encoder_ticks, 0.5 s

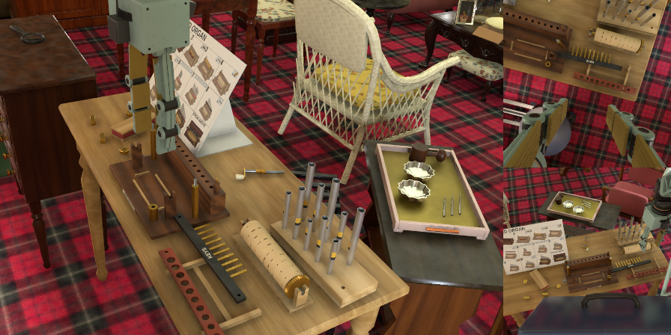R joints 23 17 117 -2 45 -28, 580 -241 1156, -1 -2 -100, 12 -99 2, 72. Torso joints 154. Camera 295 -1013 1648, 44 69 -57, 86 -50 7
2308,2240,3384,2026,2565,1726,72,154

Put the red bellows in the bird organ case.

2172,2241,3391,2051,2560,1808,72,154
